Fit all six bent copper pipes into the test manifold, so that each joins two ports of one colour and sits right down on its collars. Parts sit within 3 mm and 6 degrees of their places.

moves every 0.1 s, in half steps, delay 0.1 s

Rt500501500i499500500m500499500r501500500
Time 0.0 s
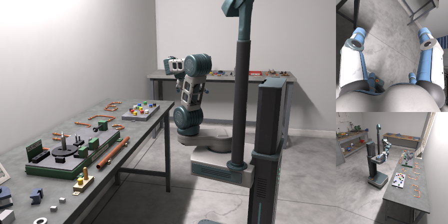C517 R537596662538565566589494455160t500407658i593500658m500593658r407500658e534543558

R500496500t500512500i488500500m500488500r512500500
R500490500
R500490500t500511499i489500499m500489499r511500499
Rt500510499i490500499m500490499r510500499
Rt500511500i489500500m500489500r511500500
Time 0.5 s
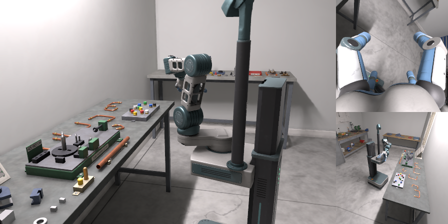C517 R537594662538565566589494455141t500420657i580500658m500580658r420500658e534543558

Rt500513500i488500500m500488500r512500500
Rt500513500i488500500m500488500r512500500
R500494500t500512500i488500500m500488500r512500500
R500480500t500512500i488500500m500488500r512500500e500482500
R500464500t500512500i488500500m500488500r512500500e500464500
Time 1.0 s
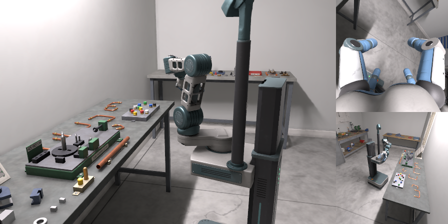C517 R537593662538565566589494455105t500440657i563500658m500563658r437500658e534543558

R500458500t500512500i488500500m500488500r512500500e500456500
R500460500t500512500i488500500m500488500r512500500e500458500
R500470500t500512500i488500500m500488500r512500500e500464500
R500486500t500512500i488500500m500488500r512500500e500480500
Rt500512500i488500500m500488500r512500500
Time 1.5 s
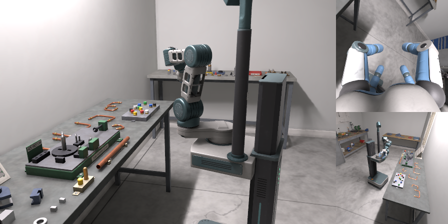C517 R537584662538565566589494455068t500458657i546500658m500546658r454500658e534533558

R500500500t500512500i487500500m500487500r513500500
Rt500507500i487500500m500487500r513500500
Rt500505500i489500500m500489500r511500500
Rt500503500i494500500m500494500r506500500
Rt500503499i497500498m500497498r503500498 B501500497
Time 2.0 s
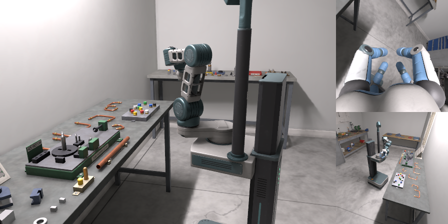C517 R537584662538565566589494455037t500472658i528500658m500528658r472500658e534532558

Rt500508497i489500495m500489495r511500495 B502500492
Rt500501500i499500500m500499500r501500500 B504500484
B506500477
R500500502 B508500470
B509500465
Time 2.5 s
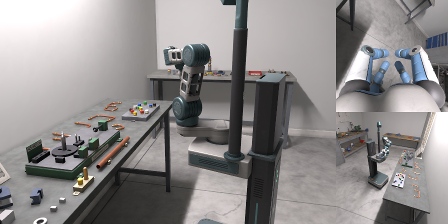C517 R540584665541565564586494450030t500475657i525500657m500525657r475500657e533532560

B511500459
B513499453
B514499447
R502500502 B516499443
B517499439
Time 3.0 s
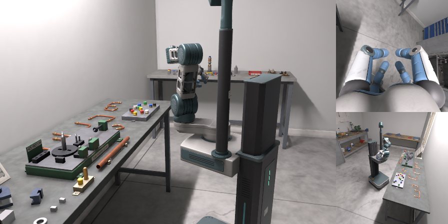C517 R553584675552565555576494435032t500475657i526500657m500526657r474500657e527532572

B518499434
B519499430
B520499426
B520498423
B521498421
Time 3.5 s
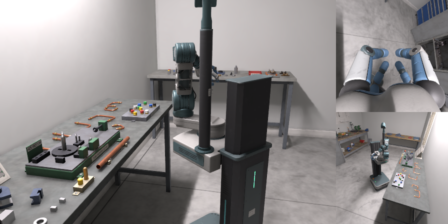C517 R575583684565565539556494417032t500474657i526500657m500526657r474500657e522532591

B522498421
B522498420
B522498419
B522498419
B522498420
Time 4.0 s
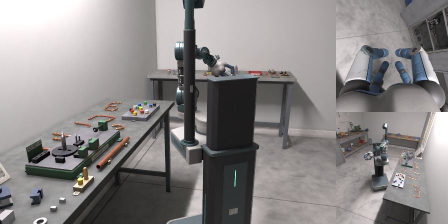C517 R602583686574565517527494404032t500474657i526500657m500526657r474500657e523532615

B522498421
B521498423
B520498425
B520498428
B519498432
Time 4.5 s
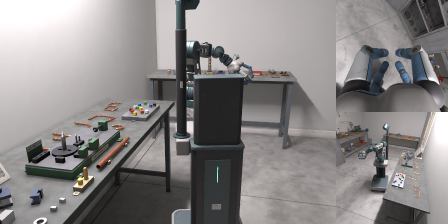C517 R629583681575565494497494400032t500474657i526500657m500526657r474500657e531532637

B518498436
B516498440
B515498444
B514499449
B512499455
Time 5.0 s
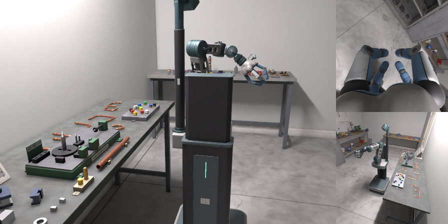C517 R647583671572565476473494404032t500474657i526500657m500526657r474500657e543532652

B511499460
B509499465
R500500502 B507499472
B505499478
B504499484
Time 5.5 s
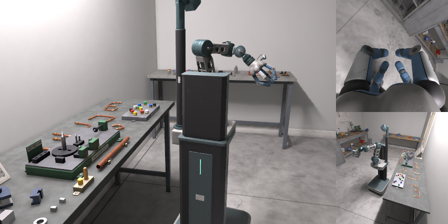C517 R656584664568565466460494409032t500474657i526500657m500526657r474500657e551532660

R498500502 B502499491
B503499497
B509499499
B520499500
B532499503
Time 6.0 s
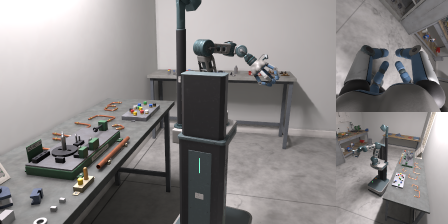C517 R659583664567565464457495410032t500474657i526500657m500526657r474500657e554532663

B542500506
B550500507
B557500506
B561501506
B563501506
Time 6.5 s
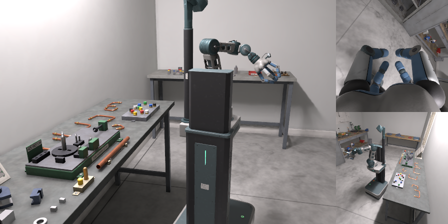C517 R671583688566565464457495410032t500474657i526500657m500526657r474500657e565532685

B563501504
B562501502
B557501502
B551501502
B543501501
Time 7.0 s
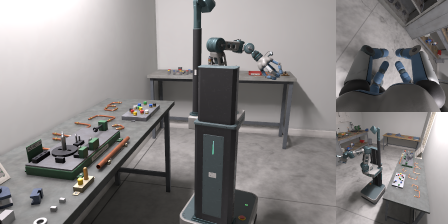C517 R686584720567565464457494410032t500474657i526500657m500526657r474500657e579532716

B533501500
B523501500
B512501499
B503501500
B501501505
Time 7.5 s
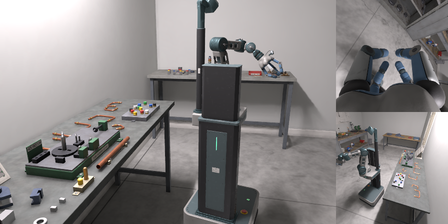C517 R691584732567565464457494410032t500474657i526500657m500526657r474500657e586532731

B504501512
B508501519
B510501525
B512502532
B514502538
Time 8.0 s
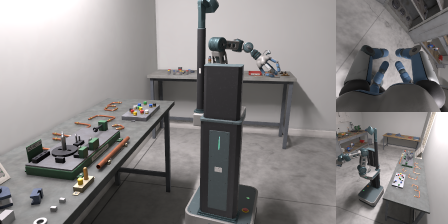C517 R689584742569565469464494407032t500474657i526500657m500526657r474500657e585532733

B516502542
R500500502 B518502546
B520502552
B522502557
B524502561
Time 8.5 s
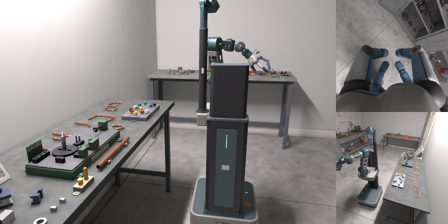C517 R680584769574565483482494402032t500474657i526500657m500526657r474500657e580532739

B525502564
B526503568
R498500500 B527503572
B528503573
B529503574
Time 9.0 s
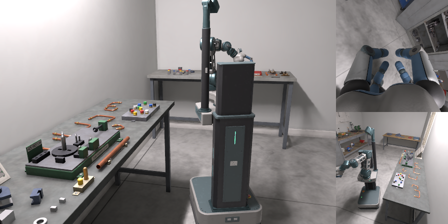C517 R658583803576565504510494401032t500474657i526500657m500526657r474500657e570532747

B530503577
B530503578
B530503578
B529503578
B529503577
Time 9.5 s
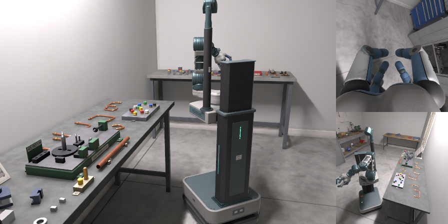C517 R623584834570565527541494409032t500474657i526500657m500526657r474500657e557532753

B529503576
B529503574
B528503571
B527503568
B525503565
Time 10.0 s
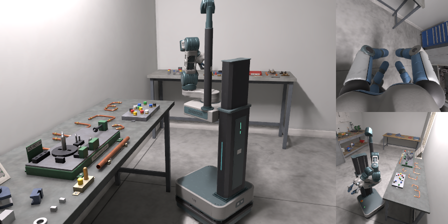C517 R581584851559565548567494426032t500474657i526500657m500526657r474500657e543532754

B524502560
B523502556
B521502553
R502500500 B519502549
B518502543
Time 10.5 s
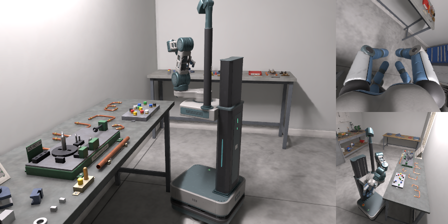C517 R544584855545565561583494445032t500474657i526500657m500526657r474500657e532532751

B516502538
B513501533
B511501528
B509501524
B507501519
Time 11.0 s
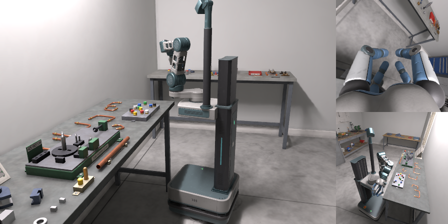C517 R523584853535565567590494458032t500474657i526500657m500526657r474500657e525532749

B505501513
R502500502 B503501508
hold
hold
hold
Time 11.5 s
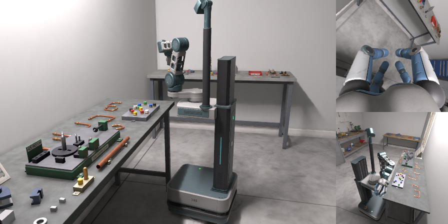C517 R518584853533565568592494460032t500474657i526500657m500526657r474500657e523532748

hold
hold
hold
hold
hold
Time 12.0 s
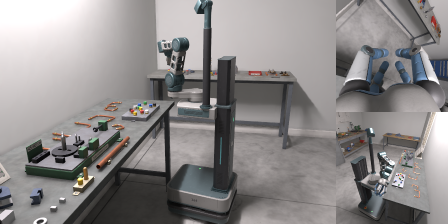C517 R518584852533565568592494461032t500474657i526500657m500526657r474500657e523532748

R487498473489490495500 B500500500
R474498443479478488500
R463496418472470483500
R458498408468464481500
R455498404464460484500
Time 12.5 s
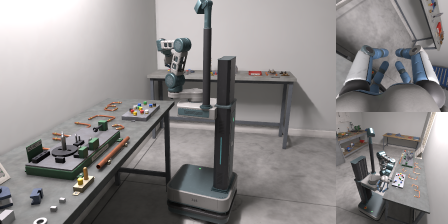C517 R512583839528573562596481479032t500474657i526500657m500526657r474500657e526533744

R455498402464458484500
R453500403466456486500
R453500401466454488500e504492481
R453500401468454487500e499490474
R453502401471454489500e497488470
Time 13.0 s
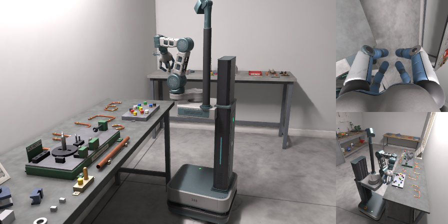C517 R499583812516587547591469526032t500474657i526500657m500526657r474500657e531532738

R453502401471452491500e499490470
R455502400471450495500e503494473
R455504400473448497500e508498479
R455506400475448497500e513498487
R453504403476448501500e519498490
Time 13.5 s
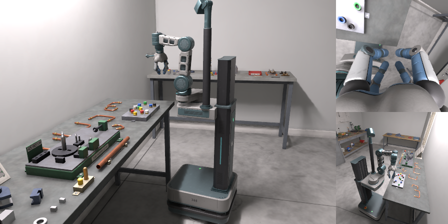C517 R486584785504595530566475571032t500474657i526500657m500526657r474500657e532530731

R453506403478448502500
R453506403480446504500
R455506404481448506500
R460504414483454508500
R466504425485460508500
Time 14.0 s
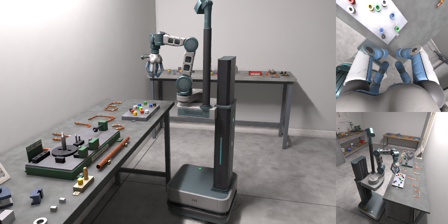C517 R473586759492599511526491596032t500474657i526500657m500526657r474500657e540531730

R473502437489466507500
R478502450491470507500
R481500452491474509500
R481500456491476509500
R478502450491472509500
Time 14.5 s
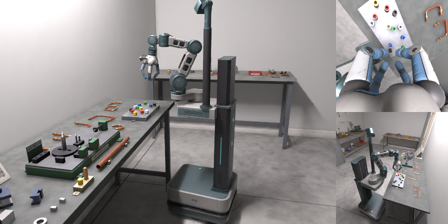C517 R466588743484599500497499600032t500474657i526500657m500526657r474500657e546536747

R475506440491466511500
R468508425490460515500
R462512410490454517500
R459518400490450521500
R455522398492448523500
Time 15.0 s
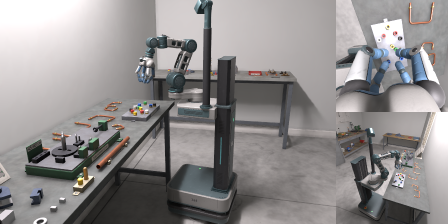C517 R457590723474596487462503592032t500474657i526500657m500526657r474500657e538536766

R453524399494448523500
R452528397500448522500
R450534395508448519500
R450538393512448519500
R450548395514450517500
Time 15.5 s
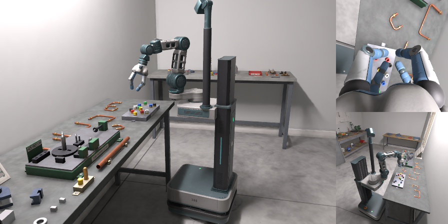C517 R444598695468591475424491564032t500474657i526500657m500526657r474500657e524531757

R453558403516454514500
R460572412514458515500
R466586425511466513500
R476592448507476509500
R485592471503486506500
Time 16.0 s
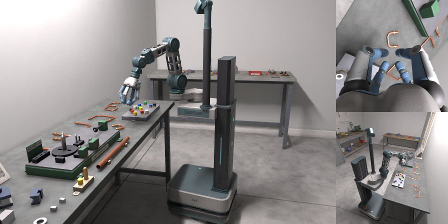C517 R434616672467591475408475530032t500474657i526500657m500526657r474500657e506531737

R493582489500492504500
R498566496
R500540498
R500518500
R500506502
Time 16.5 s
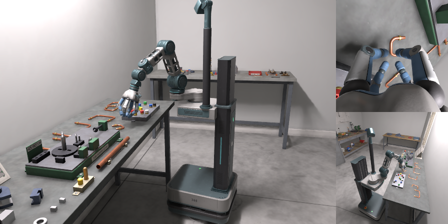C517 R432633669466590474407473525032t500474657i526500657m500526657r474500657e498535728

hold
hold
hold
R495506494507500491500
R489514487514500480500
R484520480519500474500
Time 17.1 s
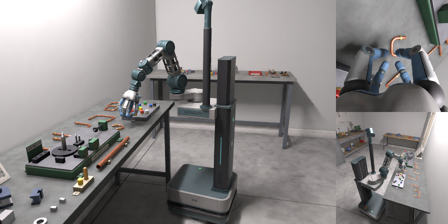C517 R432634669469592475406474524032t500474657i526500657m500526657r474500657e496536727

R482522480521500474500
R480526480521500474500
R482530480521500474500
R486534485518500478500
R491536489512500485500
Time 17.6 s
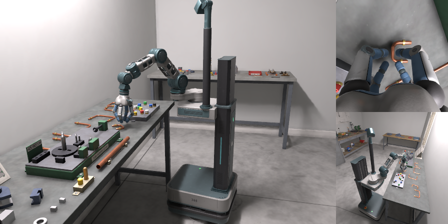C517 R428641664493600494402494521032t500474657i526500657m500526657r474500657e482549713

R493534495
R496528498502502498500
R500514500
hold
hold
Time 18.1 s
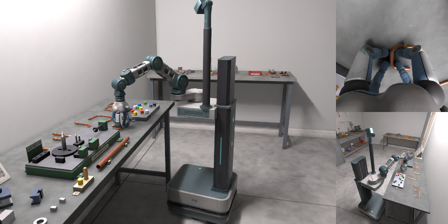C517 R426648663500600500402500522032t500474657i526500657m500526657r474500657e477558707

hold
R500502500
R500504500
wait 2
Rt500505500i496500500m500496500r505500500
hold
Ri495500500m500495500
Rt500505500i495500500m500495500r505500500
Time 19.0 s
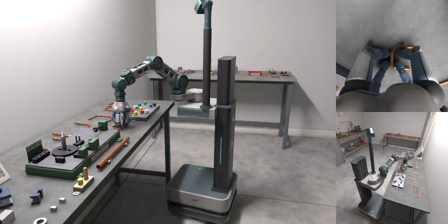C517 R426649663500600500402500522025t500479657i523500657m500523657r478500657e477558707

Ri496500500r505500500
Rt500505500i495500500m500495500r505500500
Rt500499500i495500500m500495500r501500500
Ri494500500m500499500r499500500
Ri494500499m500500499
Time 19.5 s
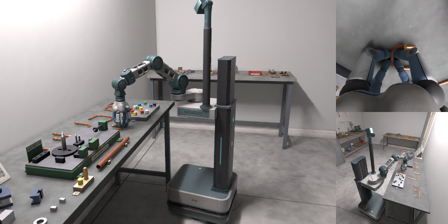C517 R426648663500600500402500522018t500481658i519500658m500518658r481500658e477558707

Rt500508497i492500496m500491496r510500496
Rt500519491i477500486m500474486r527500485
Rt500522488i471500481m500469481r532500480
Rt500517490i475500484m500475484r526500484
Rt500513493i480500488m500479488r520500488
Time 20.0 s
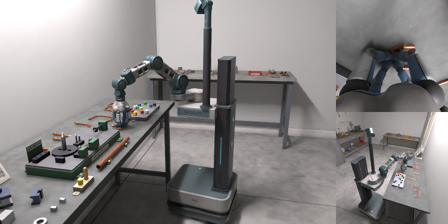C517 R426648663500600500402500522008t500486656i513500656m500513656r486500656e477558707

Ri479500487m500478487r521500487
Rt500514492i478500486m500477486r522500486
Rt500515491i477500485m500476485r523500485
Rt500517494i485500491m500485491r515500491
hold
hold
Ri484500491m500484491
Ri483500490
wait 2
